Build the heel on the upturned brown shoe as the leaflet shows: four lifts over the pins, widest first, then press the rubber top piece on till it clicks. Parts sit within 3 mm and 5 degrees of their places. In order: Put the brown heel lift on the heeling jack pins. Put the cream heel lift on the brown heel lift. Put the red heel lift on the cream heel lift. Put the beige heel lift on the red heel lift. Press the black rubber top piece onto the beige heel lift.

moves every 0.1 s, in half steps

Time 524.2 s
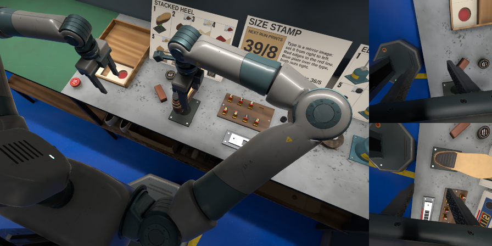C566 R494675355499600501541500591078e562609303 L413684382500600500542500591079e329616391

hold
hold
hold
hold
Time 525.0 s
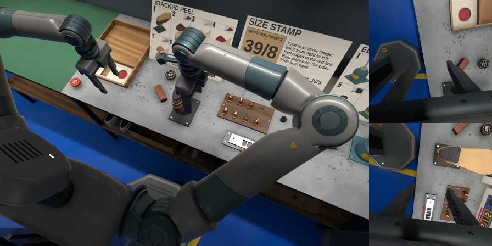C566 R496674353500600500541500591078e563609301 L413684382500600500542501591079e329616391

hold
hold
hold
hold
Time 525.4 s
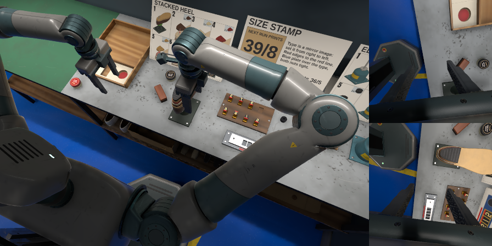C566 R496674353500600500541500591078e563609301 L413684382500600500542501591079e329616391

done
